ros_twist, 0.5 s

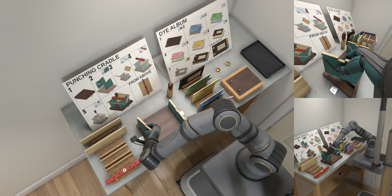R 434 293 98, 62 12 -78, 19 -98 0, 3, tips 12 32 105, 17 47 105, 3 48 105. Base. Camera 114 464 1155, 38 -22 -90, -55 -83 -3

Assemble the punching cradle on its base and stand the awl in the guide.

twist: {linear: {x: -0.003, y: -0.005, z: -0.003}, angular: {x: 0.00, y: 0.01, z: -0.19}}
gripper: {position: 0.000}
thumb: {thumb_x: 0.000, thumb_y: 0.000, thumb_z: 0.000}
index: {index_x: 0.000, index_y: 0.000, index_z: 0.000}
middle: {middle_x: 0.000, middle_y: 0.000, middle_z: 0.000}
cmd_vel: {linear: {x: 0.000, y: 0.000}, angular: {z: 0.000}}
